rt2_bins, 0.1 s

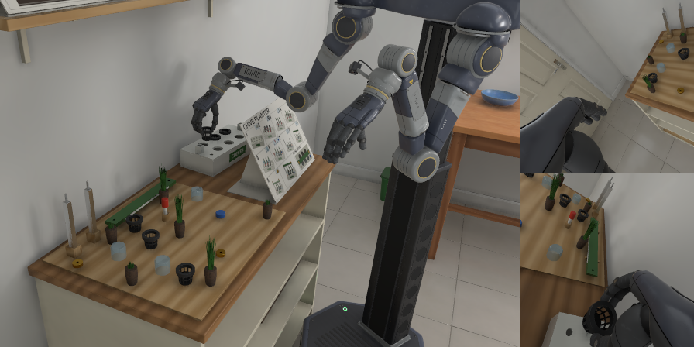R 386 -584 181, 0 0 -100, 99 11 0, 44, tips 15 16 124, 24 75 125, 6 75 125, -10 43 56, -22 42 51. L 429 145 384, 0 0 -100, -100 0 0, 96, tips 15 12 123, 21 -106 124, 4 -106 125, -13 -107 122, -28 -104 102. Base. Camera 1225 860 835, -54 -71 -45, -81 58 5

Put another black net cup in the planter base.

0 112 119 128 128 128 126 178 128 128 128 128 128 128 128 128 128 128 128 128 128 128 128 128 128 128 128 128 128 0 128 128 128 128 128 128 128 128 128 128 128 128 128 128 128 128 128 128
